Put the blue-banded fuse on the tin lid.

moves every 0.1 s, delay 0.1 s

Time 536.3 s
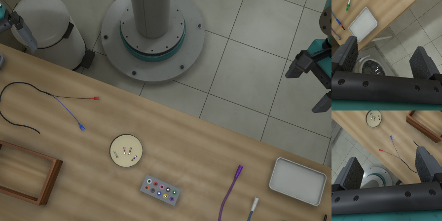C577 R424662315538576447413511453094 L578683305473583451466540585094

hold
R504503496
R510508490500499500500
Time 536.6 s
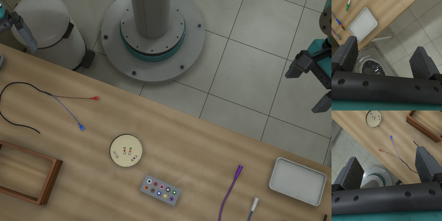C577 R424662314538576447413511453094 L578683305473583451466540585094

R518514482499497500500
R524518476498496500500
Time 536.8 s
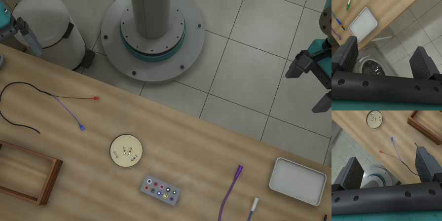C577 R428665311539575447414511451094 L578683305473583451466540585094

R529521472498494500500
R531523469497493500460
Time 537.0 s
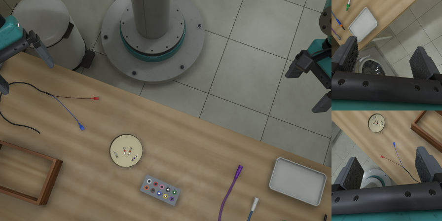C577 R434670305541575448416510447094 L578683305473583451466540585094

R533525467497493499460
R533525468497493499460
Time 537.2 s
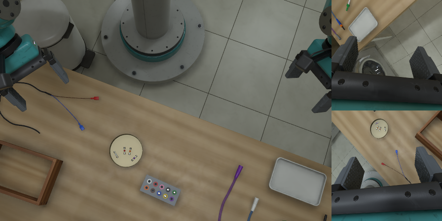C577 R441675298544573449419509442083 L578683305473583451466540585094

R533526468497492500460
R533526468497492500460
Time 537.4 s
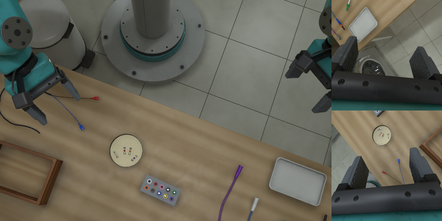C577 R449681291547573450422508438065 L578683305473583451466540585094

R532526468497492499460
R532527468497491499460
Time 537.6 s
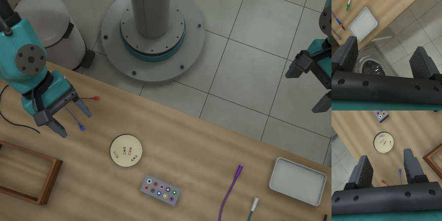C577 R456687284551571452426507433047 L578683305473583451466540585094

R532527468496491500500
R532527469496492500500
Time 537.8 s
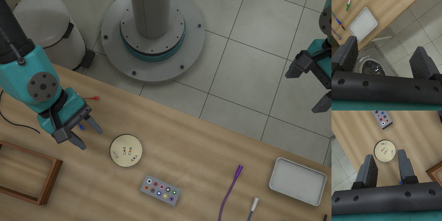C577 R463693277554570453431505428029 L578683305473583451466540585094

R531529470497492499500
R529529470497492499500
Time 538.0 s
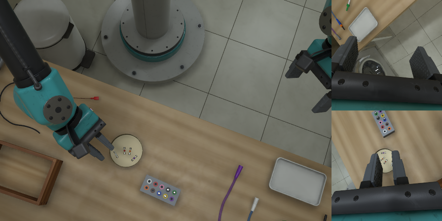C577 R470699270557569455435503424016 L578683305473583451466540585094

R528531471497493500500
R524528476498495500500
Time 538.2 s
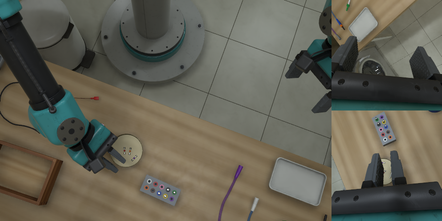C577 R476706264559568457440502420016 L578683305473583451466540585094

R520527480498496500500
R515524485498496500500
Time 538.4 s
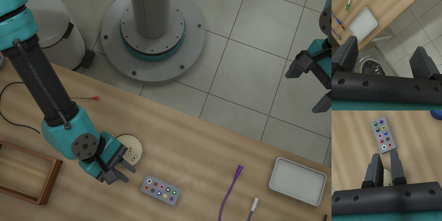C577 R481712259561568458443501418016 L578683305473583451466540585094

R509521491
R504517495499499499500
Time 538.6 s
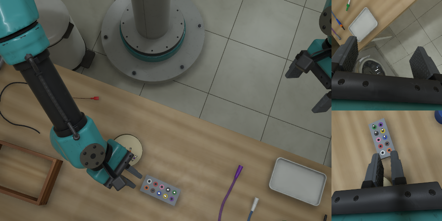C577 R484717257561567459444500417016 L578683305473583451466540585094

R502510498
hold
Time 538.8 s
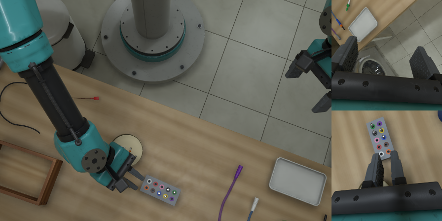C577 R484719256562567459445500417016 L578683305473583451466540585094

hold
hold
R507500496
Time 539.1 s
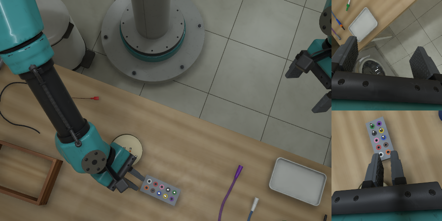C577 R484719256562567459445500417016 L578683305473583451466540585094

R515500491
R522501488
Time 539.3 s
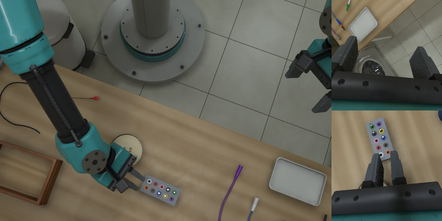C577 R486719255562567459445500417016 L578683305473583451466540585094

R523502487
R523503488
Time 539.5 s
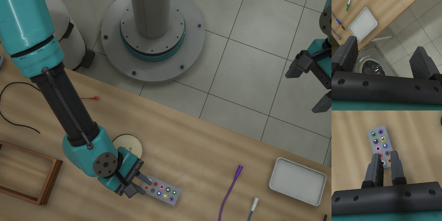C577 R491719252562567459445500417016 L578683305473583451466540585094

R520505489
R515508492
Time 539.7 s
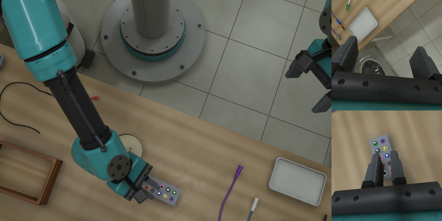C577 R496720250562567459445500417016 L578683305473583451466540585094

R511511494
R506512497500500500500
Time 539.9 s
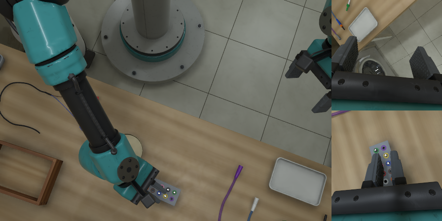C577 R499722248562567459445500417016 L578683305473583451466540585094

R502511499
R500509500
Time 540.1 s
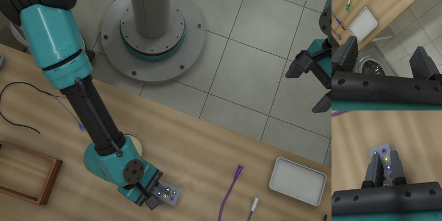C577 R500725248562567459445500416016 L578683305473583451466540585094

R500507500
hold
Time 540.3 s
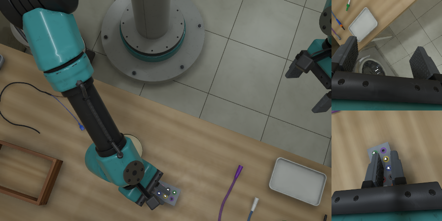C577 R500727248562567459445500417016 L578683305473583451466540585094

R500501500
R499500500500500500497
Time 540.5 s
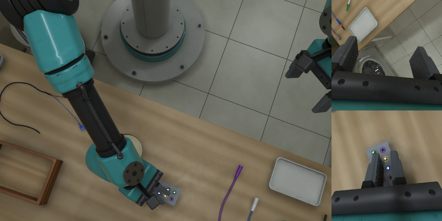C577 R500727248562567459445500417016 L578683305473583451466540585094

hold
R500500500500500500497
